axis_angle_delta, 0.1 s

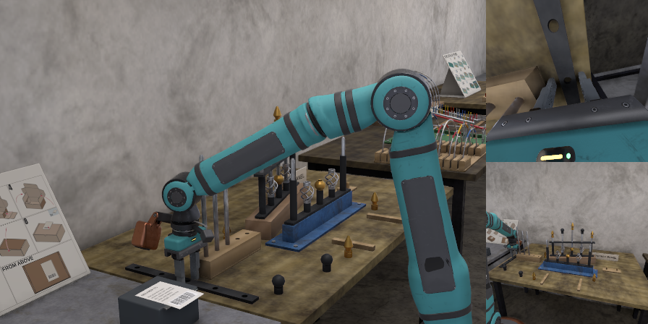R 603 292 775, 0 0 -100, -16 99 0, 44. Base. Camera -493 1232 1410, 67 -70 -23, -73 -68 -3

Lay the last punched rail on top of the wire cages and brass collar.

position: 0.0 0.0 0.0; rotation: -0.41 0.91 0.00 0.6; gripper: 0.4
base: 0.0 0.0 0.0
